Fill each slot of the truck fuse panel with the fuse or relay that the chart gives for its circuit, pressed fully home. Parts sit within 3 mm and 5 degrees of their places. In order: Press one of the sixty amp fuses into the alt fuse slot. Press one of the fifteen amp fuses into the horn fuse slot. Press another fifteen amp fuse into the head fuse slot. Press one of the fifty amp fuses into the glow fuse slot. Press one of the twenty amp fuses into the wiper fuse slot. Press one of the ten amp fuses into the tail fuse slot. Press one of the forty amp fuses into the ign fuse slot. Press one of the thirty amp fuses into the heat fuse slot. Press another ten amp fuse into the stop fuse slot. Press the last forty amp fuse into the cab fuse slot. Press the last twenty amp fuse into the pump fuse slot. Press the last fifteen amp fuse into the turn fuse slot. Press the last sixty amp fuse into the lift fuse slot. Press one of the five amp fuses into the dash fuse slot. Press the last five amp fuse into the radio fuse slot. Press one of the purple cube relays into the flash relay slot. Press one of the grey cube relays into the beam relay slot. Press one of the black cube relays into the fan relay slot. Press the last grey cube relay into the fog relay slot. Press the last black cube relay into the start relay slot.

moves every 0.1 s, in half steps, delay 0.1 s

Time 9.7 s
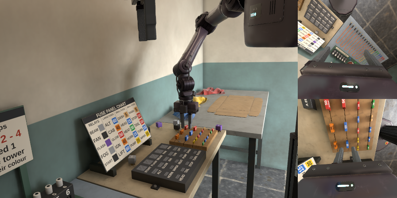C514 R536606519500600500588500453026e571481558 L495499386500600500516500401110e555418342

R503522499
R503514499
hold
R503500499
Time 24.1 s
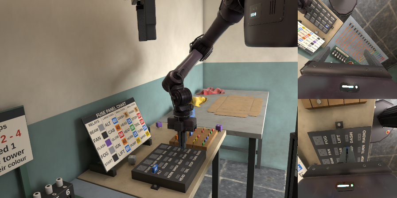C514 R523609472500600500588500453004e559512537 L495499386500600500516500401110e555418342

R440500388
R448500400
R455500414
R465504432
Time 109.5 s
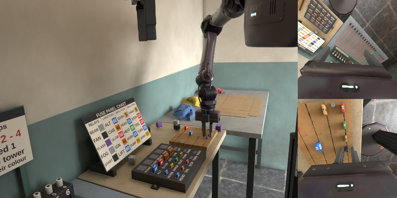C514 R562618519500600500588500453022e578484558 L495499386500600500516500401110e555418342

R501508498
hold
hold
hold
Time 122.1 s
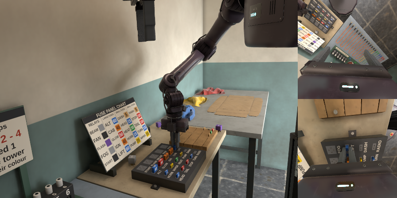C514 R519615488500600500588500453008e564512539 L494500386500600500516500401110e555418342

hold
hold
R503498499500500500512
hold
hold
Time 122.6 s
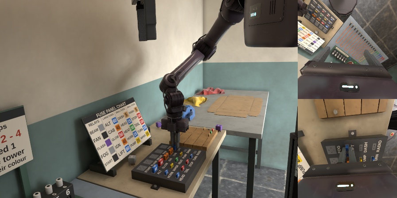C514 R519614488499600500588501453008e564512540 L495499386500600500516500401110e556418342

hold
hold
hold
R502490501
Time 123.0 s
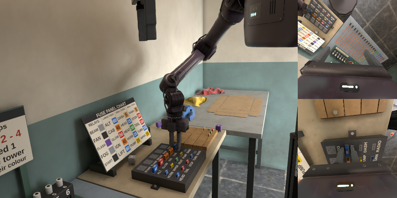C514 R519614488500600500588500453020e564512540 L495499386500600500516500401110e555418342

R501476498
R506472505500500500503
R517476516
R533486539
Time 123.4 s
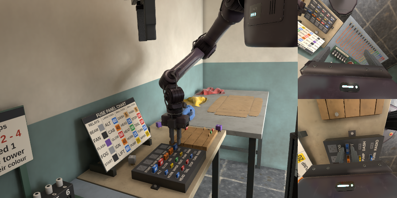C514 R520610489500600500588500453020e565510541 L495499386500600500516500401110e555418342

R551494562
R568498583
R578498596
R581498599
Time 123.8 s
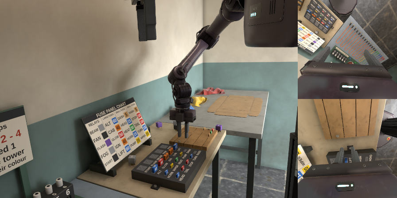C514 R531609504500600500588500453023e571499551 L495499386500600500516500401110e555418342

R581500599
R581502599
R578504596
R574508590
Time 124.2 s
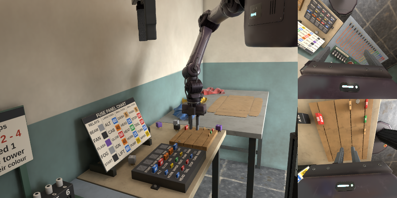C514 R549609527500600500588500453023e575478559 L495499386500600500516500401110e555418342

R565514579
R555518568
R544518553
R532514536
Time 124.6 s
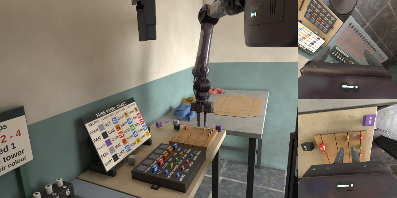C514 R561613544500600500588500453023e575470560 L495499386500600500516500401110e555418342

R521510522
R510506511
R507502503
hold
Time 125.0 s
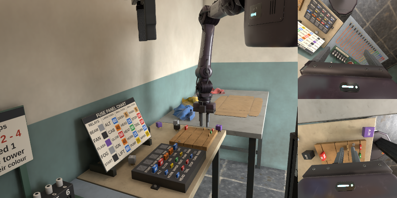C514 R565615549500600500588500453023e576471560 L495499386500600500516500401110e555418342

hold
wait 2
R501510498
R501520498
R501518498
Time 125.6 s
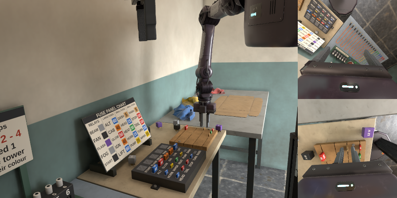C514 R565616549500600500588500453023e576472560 L495499386500600500516500401110e555418342

R501512498500500500477
R501506498
hold
hold
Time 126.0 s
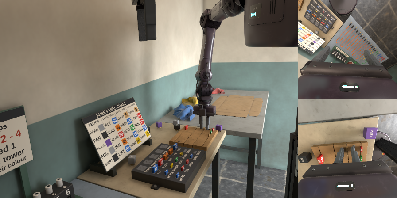C514 R565619549500600500588500453023e577476560 L495499386500600500516500401110e555418342

hold
hold
R503496499
R503482499
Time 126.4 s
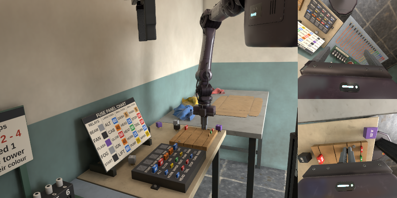C514 R565619549500600500588500453004e577476560 L495499386500600500516500401110e555418342

R502464496
R495460487
R485464469
R469472442
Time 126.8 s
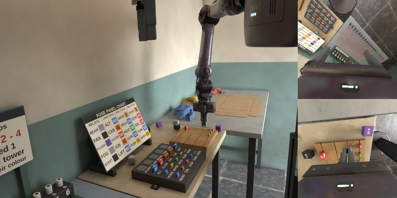C514 R564614548500600500588500453004e575470560 L495499386500600500516500401110e555418342

R456482417
R446492399
R441496391
R440498388
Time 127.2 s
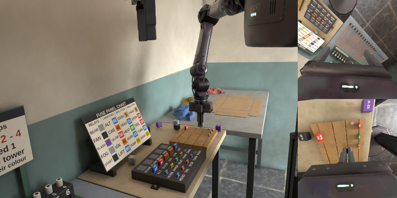C514 R555610531500600500588500453004e575472560 L495499386500600500516500401110e555418342

R439498387
R440498390
R442498393
R449500403
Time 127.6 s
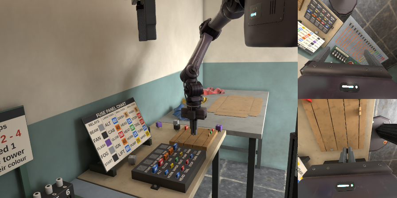C514 R542609506500600500588500453004e575491555 L495499386500600500516500401110e555418342

R457502415e470574449
R467506433
R473508448
R485508465
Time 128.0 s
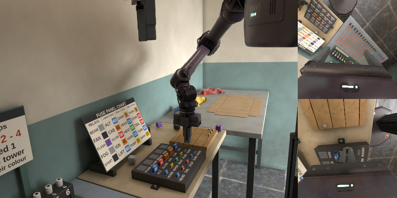C514 R532610487500600500588500453004e570507545 L495499386500600500516500401110e555418342

R492506479
R498506490
R502504496
R502502501
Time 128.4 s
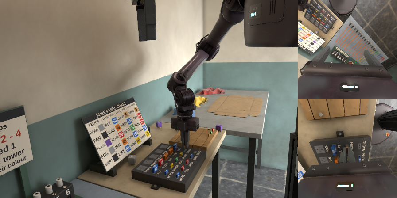C514 R529612482500600500588500453004e568512541 L495499386500600500516500401110e555418342

R502500501
hold
hold
R503502499
R503508499
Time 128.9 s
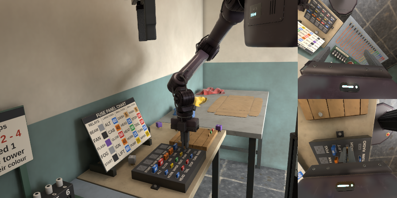C514 R529612482500600500588500453004e568512541 L495499386500600500516500401110e555418342

R503516499
R503520499
R506520501
R509522500
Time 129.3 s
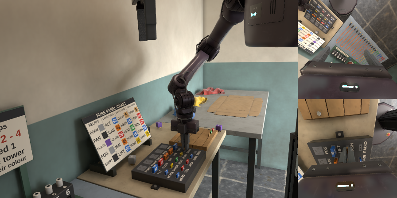C514 R529615482500600500588500453004e569513540 L495499386500600500516500401110e555418342

R506518501
R504516500
R504508500
R502500501
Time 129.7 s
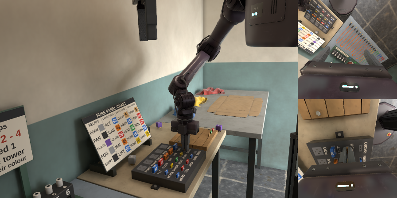C514 R529615482499600500588501453004e569513540 L495499386500600500516500401110e555418342

hold
R503498499
R503498499502500501500
hold
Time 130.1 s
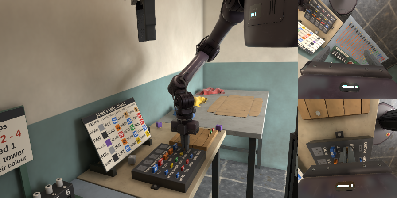C514 R529615482500600499588500453004e569513540 L495499386500600500516500401110e555418342

R503498499500500500512
hold
hold
hold
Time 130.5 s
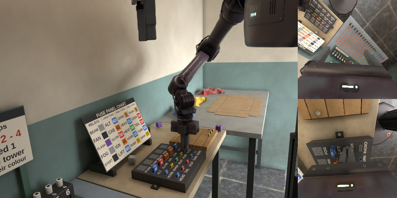C514 R529615482500600500588500453008e569513540 L495499386500600500516500401110e555418342

hold
hold
R502498501500500500506
R502488501
R504478502
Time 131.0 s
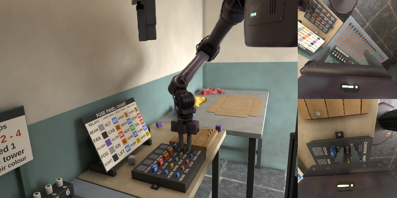C514 R529615482500600500588500453022e569513540 L495499386500600500516500401110e555418342

R511476509
R523478523
R543482546
R560488566
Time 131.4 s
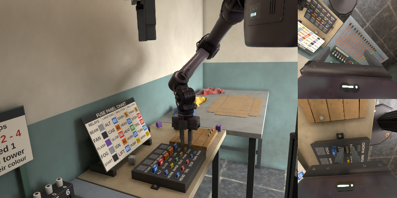C514 R531611485500600500588500453022e570509543 L495499386500600500516500401110e555418342

R573494583
R578498590
R579504588
R576508584
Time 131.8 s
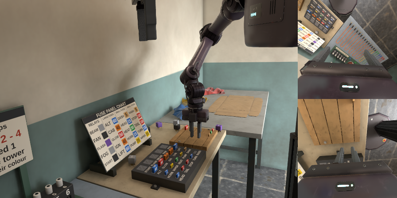C514 R546609502500600500588500453022e576492555 L495499386500600500516500401110e555418342

R569512577
R558514565
R548516554
R538516543
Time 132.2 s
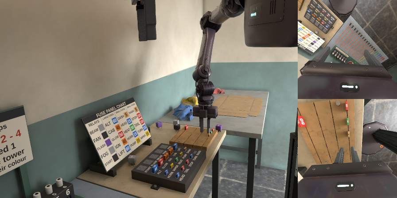C514 R560612520500600500588500453022e577478559 L495499386500600500516500401110e555418342

R527512527
R518508514
R508504506
hold
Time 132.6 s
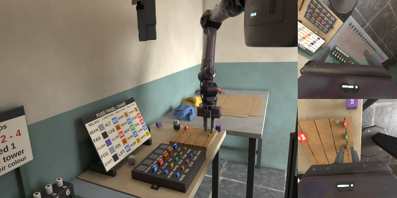C514 R566615527500600500588500453022e578477560 L495499386500600500516500401110e555418342

hold
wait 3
R502498496
hold
hold
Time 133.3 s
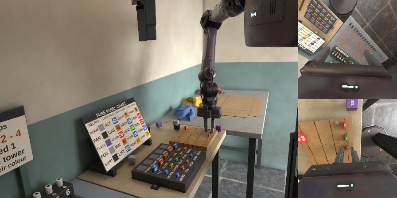C514 R566615527500600500588500453022e578477560 L495499386500600500516500401110e555418342

hold
R501510498
R502520496
R502520496
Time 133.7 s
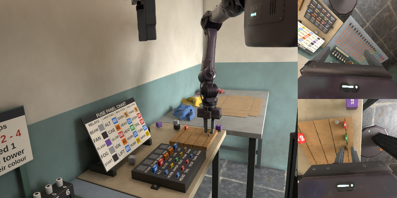C514 R566617527500600500588500453022e578478560 L495499386500600500516500401110e555418342

R502514501502500501478
R503506499
hold
hold
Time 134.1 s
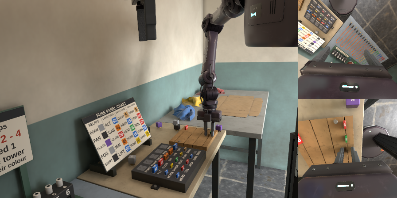C514 R566620527500600500588500453022e579482559 L495499386500600500516500401110e555418342

hold
hold
R502496501
R502480501
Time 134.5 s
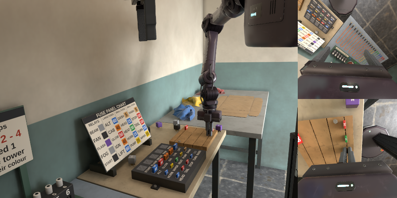C514 R566619527500600500588500453004e579482559 L495499386500600500516500401110e555418342

R502464496
R495460487
R486464472
R472472446
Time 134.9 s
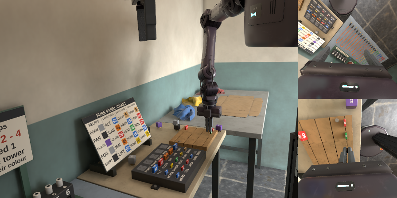C514 R565613525500600500588500453004e577476560 L495499386500600500516500401110e555418342

R458482422
R450490406
R446496399
R443498396
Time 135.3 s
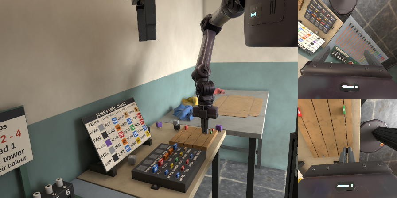C514 R555609507500600500588500453004e578483558 L495499386500600500516500401110e555418342

R444500400e485594456
R452502411
R460502423
R469504436
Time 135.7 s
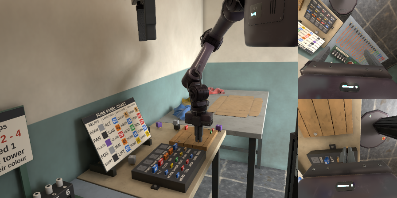C514 R544610487500600500588500453004e575502550 L495499386500600500516500401110e555418342

R475506452
R484508467
R493508482
R498506490
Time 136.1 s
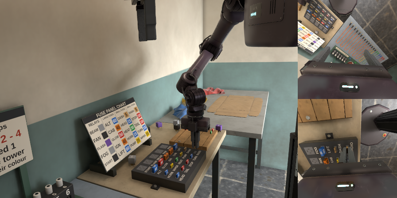C514 R539611477500600500588500453004e572512541 L495499386500600500516500401110e555418342

R501504498
R503502499
hold
hold
hold
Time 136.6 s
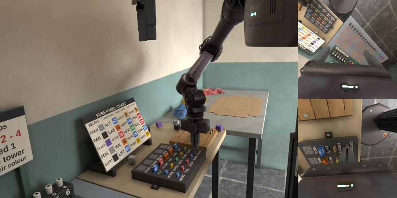C514 R539612477500600500588500453004e572514540 L495499386500600500516500401110e555418342

R503504499
R503510499
R503516499
R503520499
R506520501
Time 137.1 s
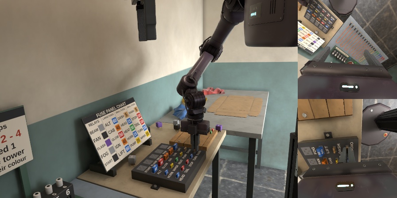C514 R538614477499600500588501453004e572514540 L495499386500600500516500401110e555418342

R508520501
R506516501
R504516500
R503508499
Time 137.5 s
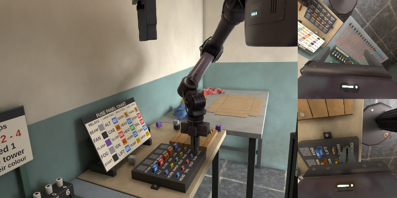C514 R538616477499600501588501453004e572514539 L495499386500600500516500401110e555418342

R503500499
R503498499
hold
hold
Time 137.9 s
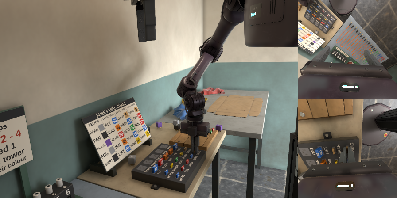C514 R538616477500600500588500453004e572515539 L494500386500600500516500401110e555418342

R503498499500500500512
hold
hold
hold
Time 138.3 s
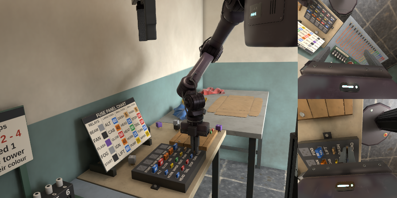C514 R538616477500600500588500453004e572515539 L495499386500600500516500401110e555418342

hold
hold
R503498503500500500506
R510488513500508500500
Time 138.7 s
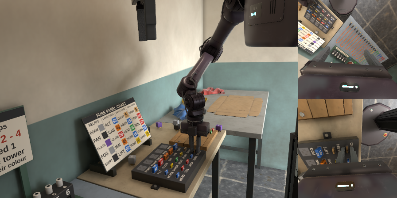C514 R538615476500600500588500453016e572515539 L495499386500600500516500401110e555418342

R519478526500518500520
R536476551500534500500
R553478578500548500500
R563484594499558502500
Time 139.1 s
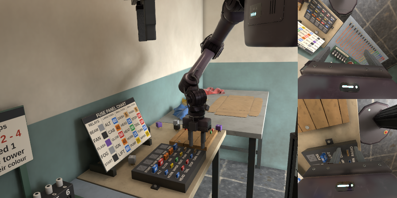C514 R542612483500600500580500440042e576509545 L495499386500600500516500401110e555418342

R569490601499564502500
R570494603500568500500
R568496603500568500500
R568498603500566500500
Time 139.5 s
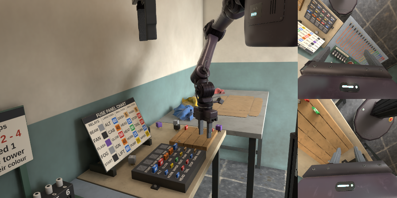C514 R557609505500600500543500410042e581487557 L495499386500600500516500401110e555418342

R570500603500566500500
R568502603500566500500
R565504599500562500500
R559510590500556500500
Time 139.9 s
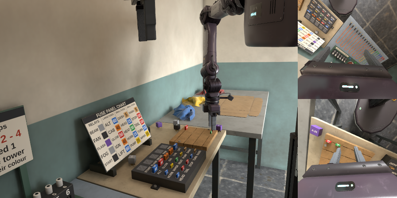C514 R571610529500600500494500400042e576470560 L495499386500600500516500401110e555418342

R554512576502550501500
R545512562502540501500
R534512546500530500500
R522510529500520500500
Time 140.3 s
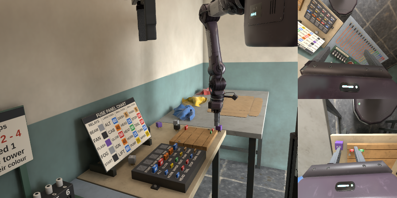C514 R582612546500600500457500410042e576468561 L495499386500600500516500401110e555418342

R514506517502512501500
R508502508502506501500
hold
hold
